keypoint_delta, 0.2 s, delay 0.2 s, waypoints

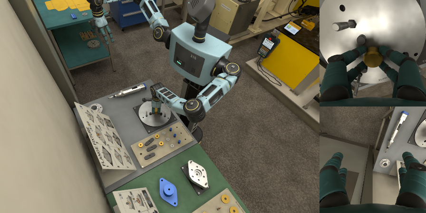R -310 683 1009, 0 100 0, 72 0 -69, 112, tips 19 -66 131, 19 66 131, -19 66 131, -19 -66 131. L 27 1053 732, 0 100 0, 0 0 100, 23, tips 19 20 130, 19 -20 130, -19 -20 130, -19 20 130. Base. Camera 1079, 4 81 59, 100 -5 0

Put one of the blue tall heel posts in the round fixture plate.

R500500500500500500500500500 L513430485500500504500500495t499503501i500499501m500498501r500502501 B500500501
